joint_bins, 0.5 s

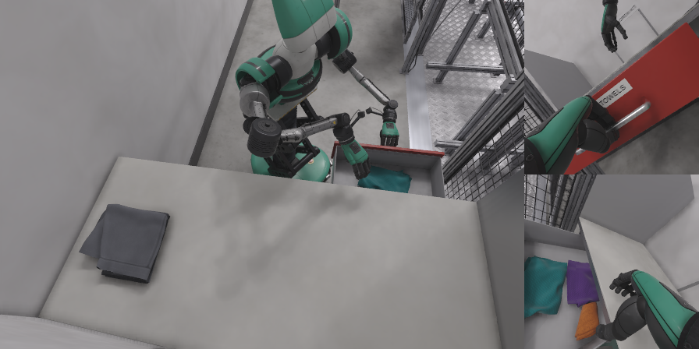R joints 117 40 -120 126 47 -73 105, 475 -88 917, 10 -1 -99, 99 -11 10, 70, tips 15 4 125, 21 89 125, 4 89 126, -13 89 121, -28 92 108. L joints -1 32 -6 87 116 -50 -97, 460 192 720, 36 -53 -77, -44 63 -64, 0, tips 16 -40 123, 19 -50 123, 4 -48 123, -12 -51 121, -28 -55 110. Torso joints 238. Base. Camera 709 -722 1950, -40 29 -87, 68 72 -8

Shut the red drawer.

128 128 128 128 128 128 128 186 128 128 128 128 128 128 128 128 128 128 128 128 128 128 128 142 121 116 123 118 135 135 0 128 128 128 128 128 128 128 128 128 128 128 128 128 128 128 128 128 128 128
